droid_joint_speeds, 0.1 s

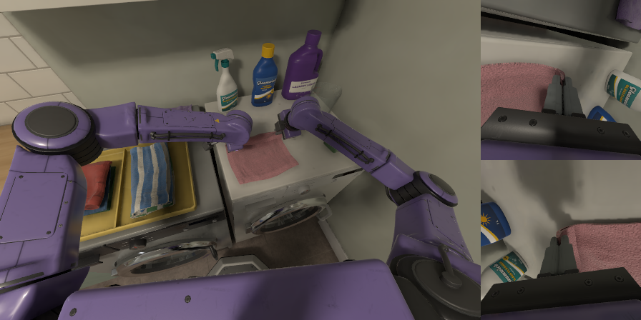R joints 58 50 123 105 -100 -90 -26, 604 -207 56, 52 10 -85, -83 -16 -53, 4. L joints 107 11 66 93 -83 -84 34, 564 -5 57, 52 10 -85, 83 17 53, 6. Torso joints 706. Base. Head -5 55. Camera 122 -6 561, 57 -5 -82, -9 -100 0

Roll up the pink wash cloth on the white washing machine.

[-0.38, 0.29, 0.00, 0.40, -0.97, 0.80, 0.17, 0.98, 0.04, -0.15, -0.23, 0.29, -0.61, -0.23, 0.77, 0.92, 0.000, 0.000, 0.000, 0.00, 0.00, 0.00]
